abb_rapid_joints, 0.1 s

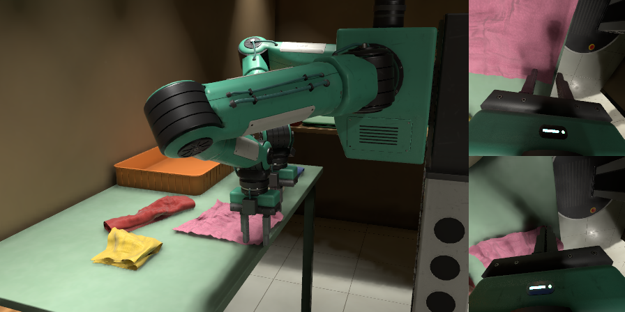R joints 95 1 -124 121 -103 58 32, 312 35 20, -3 0 -100, -100 0 3, 2. L joints 84 56 -124 140 58 -70 1, 306 231 14, -3 0 -100, -100 0 3, 40. Torso joints 642. Base. Camera -22 1191 489, 36 -90 -26, -93 -37 -1
T_ROB_R: MoveAbsJ [95.0,1.0,-124.0,121.2,-102.8,57.6,32.0], vmax, fine, tool0;
T_ROB_R: g_MoveTo 2.0;
T_ROB_L: MoveAbsJ [83.7,55.9,-123.9,140.4,57.9,-69.5,1.2], vmax, fine, tool0;
T_ROB_L: g_MoveTo 39.8;
Set_torso [642.0];
Set_base [0.0,0.0,0.0];

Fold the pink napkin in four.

T_ROB_R: MoveAbsJ [95.0,1.0,-123.9,121.2,-102.7,57.6,31.9], vmax, fine, tool0;
T_ROB_R: g_MoveTo 3.5;
T_ROB_L: MoveAbsJ [83.8,55.5,-123.7,139.7,58.8,-69.5,0.7], vmax, fine, tool0;
T_ROB_L: g_MoveTo 35.8;
